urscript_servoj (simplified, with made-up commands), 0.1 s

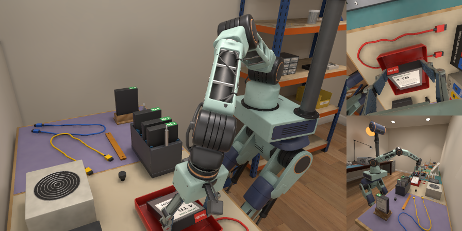R joints -33 58 24 60 -32 75 139, 506 393 66, 5 -21 -98, 98 18 2, 101. Torso joints 311. Base. Camera 696 808 569, -30 -84 -44, -94 33 1
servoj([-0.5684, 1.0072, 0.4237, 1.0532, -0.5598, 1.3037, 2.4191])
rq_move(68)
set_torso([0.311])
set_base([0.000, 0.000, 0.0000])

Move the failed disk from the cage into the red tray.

servoj([-0.5659, 1.0426, 0.4402, 1.0412, -0.5699, 1.2844, 2.4331])
rq_move(86)
set_base([0.000, 0.000, -0.0001])
